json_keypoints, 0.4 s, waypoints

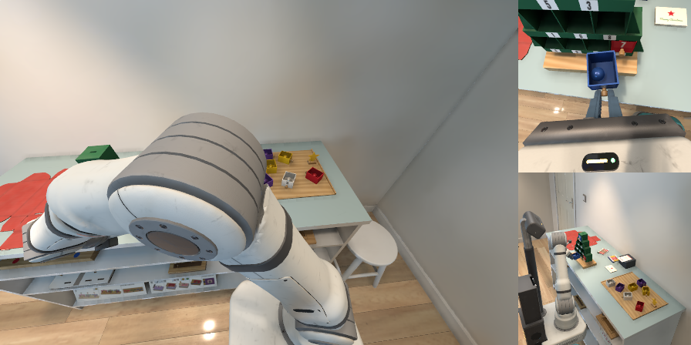R 306 517 101, 55 11 -83, 21 -98 1, 11. Base. Camera 5 143 584, 72 -7 -69, -9 -100 0
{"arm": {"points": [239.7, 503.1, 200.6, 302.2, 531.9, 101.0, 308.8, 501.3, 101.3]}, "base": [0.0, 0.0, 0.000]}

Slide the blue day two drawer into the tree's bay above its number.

{"arm": {"points": [261.7, 541.7, 183.6, 328.3, 555.3, 84.2, 329.4, 535.2, 84.3]}}
